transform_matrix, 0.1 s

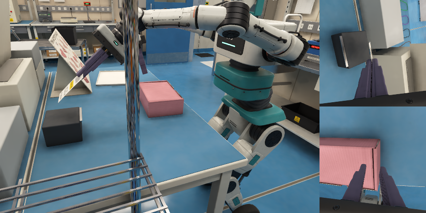R 507 -123 127, -23 21 -95, -21 -96 -17, 30. L 782 122 206, 76 10 -64, 64 2 76, 0. Base. Camera 746 837 431, -28 -85 -45, -95 30 3
right matrix: 0.950 -0.209 -0.232 0.507 -0.159 -0.964 0.215 -0.123 -0.269 -0.167 -0.949 0.127; gripper: 0.030
left matrix: -0.087 0.644 0.760 0.782 0.995 0.016 0.101 0.122 0.052 0.765 -0.642 0.206; gripper: 0.000
base: 0.000 0.000 0.000

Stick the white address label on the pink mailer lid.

left matrix: -0.076 0.658 0.750 0.726 0.995 0.008 0.095 0.095 0.057 0.753 -0.655 0.209
